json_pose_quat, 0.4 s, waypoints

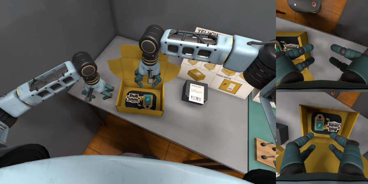R 459 -1 1000, 1 0 -100, -11 99 0, 39, tips 19 -28 131, 19 27 131, -19 27 131, -19 -27 131. L 400 221 928, 0 0 -100, 2 100 0, 36, tips 19 26 110, 19 -26 110, -19 -26 111, -19 26 111. Base. Head 6 59. Camera 121 9 1468, 51 5 -86, 10 -99 0
{"right": {"position": [0.459, -0.001, 1.000], "rotation": [0.003, -0.054, 0.999, 0.002], "gripper": 0.039, "thumb": [0.019, -0.028, 0.131], "index": [0.019, 0.027, 0.131], "middle": [-0.019, 0.027, 0.131], "ring": [-0.019, -0.027, 0.131]}, "left": {"position": [0.400, 0.221, 0.928], "rotation": [0.002, -0.012, -1.000, -0.002], "gripper": 0.036, "thumb": [0.019, 0.026, 0.110], "index": [0.019, -0.026, 0.110], "middle": [-0.019, -0.026, 0.111], "ring": [-0.019, 0.026, 0.111]}, "base": [0.000, 0.000, 0.000], "head": [0.100, 1.030]}

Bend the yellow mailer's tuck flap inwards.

{"right": {"position": [0.477, 0.018, 1.125], "rotation": [0.004, -0.236, 0.972, -0.002], "gripper": 0.040, "index": [0.019, 0.029, 0.131], "middle": [-0.019, 0.029, 0.131], "ring": [-0.019, -0.028, 0.131]}, "left": {"position": [0.413, 0.147, 0.876], "rotation": [0.000, -0.005, -0.999, 0.042], "thumb": [0.019, 0.028, 0.110], "index": [0.019, -0.026, 0.111], "middle": [-0.019, -0.027, 0.111], "ring": [-0.019, 0.027, 0.110]}, "head": [0.103, 1.029]}
